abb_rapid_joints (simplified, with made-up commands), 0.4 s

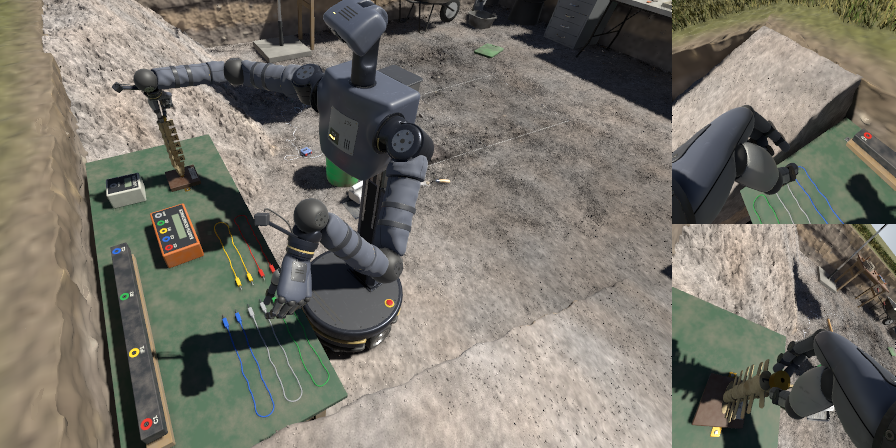R joints 67 72 -58 69 44 -108 104, 457 -683 1056, 0 0 -100, -46 -89 0, 18, tips 15 30 124, 25 62 125, 7 64 125, -10 42 56, -22 42 51. L joints 41 27 -9 110 9 -108 77, 609 330 1127, 44 -26 -86, -46 -89 3, 8, tips 15 -30 124, 16 -63 125, 6 -44 74, -10 -40 66, -21 -39 60. Torso joints 760. Base. Camera 783 726 1831, -46 -51 -72, -77 64 4
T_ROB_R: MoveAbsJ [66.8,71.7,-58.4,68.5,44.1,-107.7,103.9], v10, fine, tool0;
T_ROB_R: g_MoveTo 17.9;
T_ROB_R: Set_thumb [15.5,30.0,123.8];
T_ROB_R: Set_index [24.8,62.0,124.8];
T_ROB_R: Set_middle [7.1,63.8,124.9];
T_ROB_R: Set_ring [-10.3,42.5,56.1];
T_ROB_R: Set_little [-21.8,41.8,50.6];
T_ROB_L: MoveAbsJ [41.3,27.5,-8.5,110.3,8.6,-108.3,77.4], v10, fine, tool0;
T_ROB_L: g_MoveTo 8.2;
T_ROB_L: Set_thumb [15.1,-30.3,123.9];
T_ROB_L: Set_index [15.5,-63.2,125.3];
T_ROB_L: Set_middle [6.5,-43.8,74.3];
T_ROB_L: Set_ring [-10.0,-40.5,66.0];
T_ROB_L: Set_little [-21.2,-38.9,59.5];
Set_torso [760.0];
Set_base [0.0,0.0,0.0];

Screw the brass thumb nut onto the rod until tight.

T_ROB_R: MoveAbsJ [67.3,70.6,-58.1,66.9,43.6,-109.8,105.8], v20, fine, tool0;
T_ROB_R: g_MoveTo 3.7;
T_ROB_R: Set_thumb [16.6,40.0,120.8];
T_ROB_R: Set_index [23.8,57.2,123.4];
T_ROB_R: Set_middle [6.6,58.6,122.8];
T_ROB_R: Set_ring [-10.6,42.7,56.0];
T_ROB_R: Set_little [-21.4,41.8,50.4];
T_ROB_L: MoveAbsJ [41.2,27.5,-8.4,110.5,8.7,-108.3,77.4], v10, fine, tool0;
T_ROB_L: g_MoveTo 8.1;
T_ROB_L: Set_thumb [15.3,-30.6,123.9];
T_ROB_L: Set_index [15.1,-62.6,125.5];
T_ROB_L: Set_middle [6.4,-43.9,74.4];
T_ROB_L: Set_ring [-10.0,-40.6,66.2];
T_ROB_L: Set_little [-20.9,-38.8,59.4];
Set_base [0.1,0.0,0.0];
